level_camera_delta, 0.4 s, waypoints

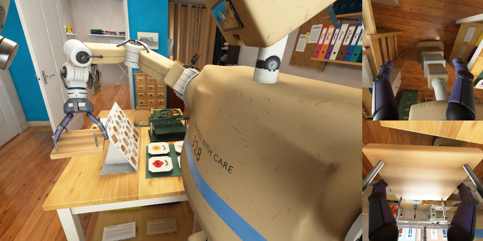R -339 338 540, 10 93 -36, 96 0 28, 126, tips 0 -81 142, 0 81 142. L -153 280 52, 0 100 0, -35 0 93, 126, tips 0 75 146, 0 -74 147. Base. Camera 1464, 2 41 91, 100 -5 0

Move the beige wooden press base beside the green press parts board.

R500500500500500500500t500523508i500466509 L500500501 B414503566
